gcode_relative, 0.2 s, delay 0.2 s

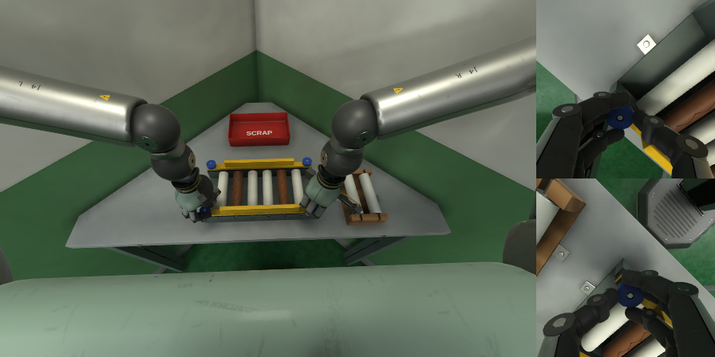R 361 -151 90, 1 1 -100, -72 69 0, 24, tips 0 -16 144, 23 5 142, 0 25 147, -23 5 142. L 361 169 91, 1 0 -100, 68 -73 0, 24, tips 0 16 143, 23 -4 141, 0 -26 148, -23 -7 143. Base. Head -2 59. Camera 124 -4 640, 51 -2 -86, -3 -100 0

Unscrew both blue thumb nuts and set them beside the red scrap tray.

T1 G91 G1 X0.6 Y2.1 Z-0.6 A0.2 B0.0 C25.3 S8.8
T1 M100 (thumb) 0.0 -1.2 0.1
T1 M100 (index) 0.0 2.2 0.7
T1 M100 (ring) 0.0 1.2 0.2
T2 G91 G1 X0.8 Y1.6 Z0.1 A-0.3 B0.2 C24.0 S9.4
T2 M100 (thumb) 0.0 3.5 2.4
T2 M100 (index) 0.0 -1.5 0.4
T2 M100 (middle) 0.0 -1.8 1.0
T2 M100 (ring) 0.0 -1.3 0.4
